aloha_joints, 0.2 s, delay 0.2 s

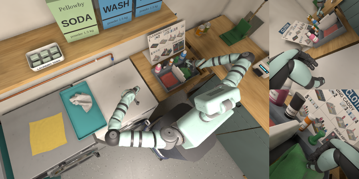R joints 86 99 -120 122 32 -35 100, 408 -410 78, 4 0 -100, 100 -7 4, 0, tips 12 30 105, 18 41 105, 4 42 106. L joints 75 76 -78 118 106 -40 -1, 438 152 161, 4 -8 -100, -42 90 -8, 30, tips 13 -18 104, 18 -60 105, 3 -61 105. Torso joints 301. Base. Camera 132 453 1234, 29 -26 -92, -59 -80 4
[1.305, 1.321, -1.366, 2.054, 1.853, -0.695, -0.023, 0.37, 0.013, -0.018, 0.104, 0.018, -0.060, 0.105, 0.003, -0.061, 0.105, 1.500, 1.729, -2.101, 2.127, 0.551, -0.604, 1.749, 0.00, 0.012, 0.030, 0.105, 0.018, 0.041, 0.105, 0.004, 0.042, 0.106, 0.301, 0.000, 0.000, 0.000]

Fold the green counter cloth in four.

[1.305, 1.321, -1.366, 2.055, 1.853, -0.695, -0.023, 0.38, 0.012, -0.018, 0.105, 0.017, -0.061, 0.105, 0.003, -0.060, 0.106, 1.460, 1.669, -2.062, 2.128, 0.575, -0.763, 1.948, 0.01, 0.013, 0.042, 0.101, 0.017, 0.033, 0.102, 0.004, 0.038, 0.104, 0.301, 0.000, 0.000, 0.000]
